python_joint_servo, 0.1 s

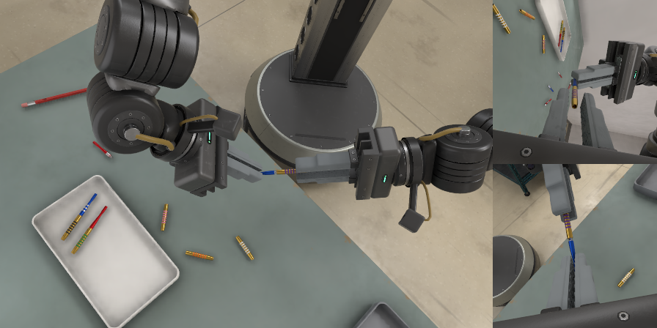R joints 111 36 -125 51 -57 73 -150, 649 -324 130, -1 75 -66, 100 5 4, 3. L joints 99 -11 -133 50 30 24 -160, 645 -250 140, 6 -97 -25, -19 -26 95, 16. Torso joints 572. Camera 875 -381 636, -42 9 -90, -4 99 11
right.servo_j([1.941, 0.626, -2.182, 0.885, -0.987, 1.280, -2.622])
right.gripper.move(0.003)
left.servo_j([1.736, -0.187, -2.322, 0.873, 0.521, 0.417, -2.791])
left.gripper.move(0.016)
torso.move(0.572)

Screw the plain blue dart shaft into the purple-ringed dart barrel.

right.gripper.move(0.000)
left.servo_j([1.736, -0.186, -2.322, 0.874, 0.521, 0.416, -2.791])
left.gripper.move(0.021)
